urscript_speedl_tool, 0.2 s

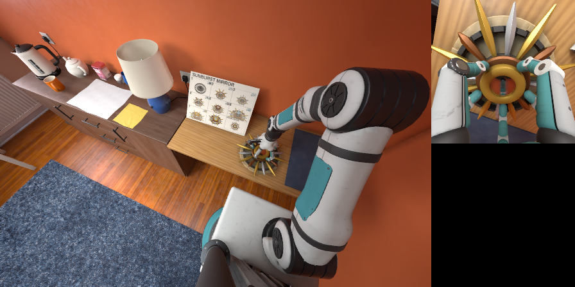R 270 775 400, 0 100 0, 73 0 69, 90, tips 0 -53 146, 50 -16 146, 30 43 147, -31 43 146, -50 -17 146. Base. Camera 830, 0 87 50, 100 0 0

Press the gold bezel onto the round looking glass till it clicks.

speedl(in_tool([0.000, 0.000, 0.000, 0.00, 0.00, 0.00]), a=5)
rq_move(101)
set_thumb([0.000, 0.000, 0.000])
set_index([0.000, 0.000, 0.000])
set_middle([0.000, 0.000, 0.000])
set_ring([0.000, 0.000, 0.000])
set_little([-0.005, -0.001, 0.000])
set_base([0.000, 0.000, 0.00])
